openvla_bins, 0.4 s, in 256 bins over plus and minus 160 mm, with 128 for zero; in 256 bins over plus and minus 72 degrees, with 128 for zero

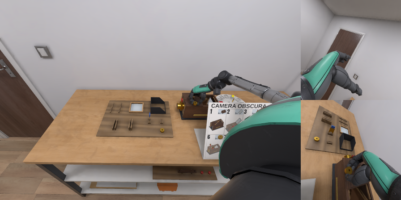R 274 15 774, 1 76 65, -85 -33 40, 17, tips 15 30 124, 24 63 126, 6 60 125, -10 40 63, -21 39 57. L -587 -22 2, 27 -52 81, 84 53 6, 96, tips 15 12 123, 21 -106 124, 4 -106 125, -13 -107 122, -28 -104 102. Base. Head -30 41. Camera 668, 0 -75 -66

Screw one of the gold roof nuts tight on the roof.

128 128 128 129 166 161 4 128 129 128 128 127 127 128 127 128 128 128 126 128 128 126 128 128 128 128 128 128 255 128 128 128 128 128 128 128 128 128 128 128 128 128 128 128 128 128 128 128 128
